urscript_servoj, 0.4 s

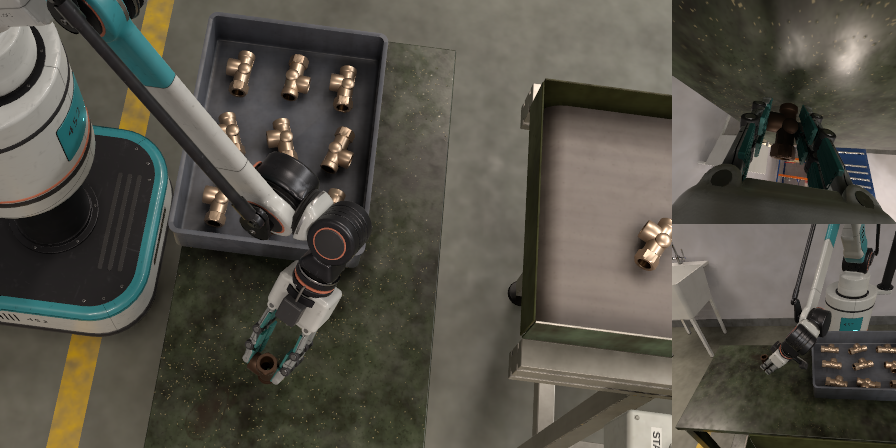R joints 25 49 141 -37 93 -86, 552 -413 52, -30 -52 -80, 87 -50 0, 41. Torso joints 24. Camera 610 -768 1475, 1 38 -93, 99 12 6
servoj([0.4405, 0.8579, 2.4569, -0.6423, 1.6182, -1.5009])
rq_move(168)
set_torso([0.024])

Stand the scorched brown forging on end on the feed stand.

servoj([0.4400, 0.8795, 2.4763, -0.6430, 1.6181, -1.4996])
rq_move(189)
